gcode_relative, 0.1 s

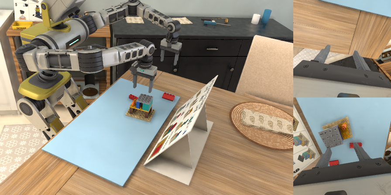R 458 36 140, 0 0 -100, -100 5 0, 70. L 488 382 132, 0 0 -100, -99 12 0, 73. Base. Camera 796 -969 835, -24 78 -58, 93 35 8

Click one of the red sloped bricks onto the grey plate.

T1 G91 G1 X-11.4 Y13.0 Z-12.0 A0.0 B0.0 C-2.2 S84.1
T2 G91 G1 X0.1 Y0.4 Z-0.2
